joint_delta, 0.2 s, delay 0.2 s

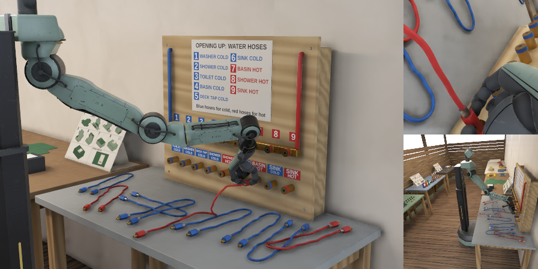R joints 42 55 41 31 -94 -139, 683 -406 102, 42 -26 -87, 2 96 -28, 5, tips 25 40 127, 26 75 131, 8 54 76, -14 52 67. Torso joints 637. Base. Camera -800 -1576 683, 71 68 -20, 69 -72 -1

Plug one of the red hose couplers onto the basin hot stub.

R509463606520438530516t498488502i497509499m500500508r500499506 B500500500
